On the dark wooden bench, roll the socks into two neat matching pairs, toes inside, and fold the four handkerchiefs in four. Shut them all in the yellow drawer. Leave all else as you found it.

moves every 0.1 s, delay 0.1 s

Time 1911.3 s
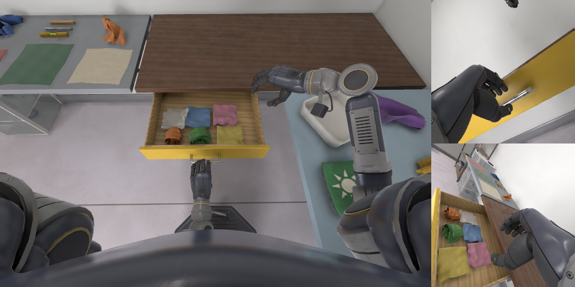C563 R536608346467592522423461550050t515514624i521579625m504580625r487580622l472582609e595612263 L489671310501554584500584446026t515473624i521433626m504433625r488432622l473430609e434623218 E500563

L499503504
L500502504
L500502504
L499503504
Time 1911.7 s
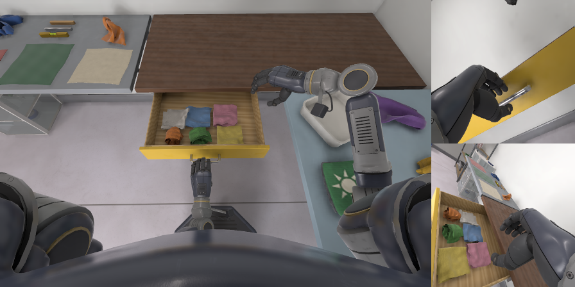C563 R536608346467592522423461550050t515514624i521579625m504580625r487580622l472582609e595612263 L489672312501554584500584446026t515473624i521433626m504433625r488432622l473430609e434624219 E500563

L499503504
L500503504
L500503504
L499502504
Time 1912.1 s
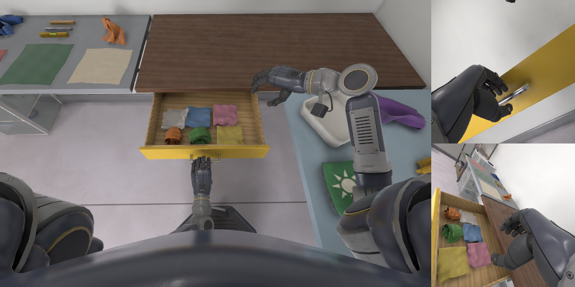C563 R536608346467592522423461550050t515514624i521579625m504580625r487580622l472582609e595612263 L489674314501554584499584446026t515473624i521433626m504433625r488432622l473430609e435625221 E500563

L499502504
L500503504
L500503503
L499502503
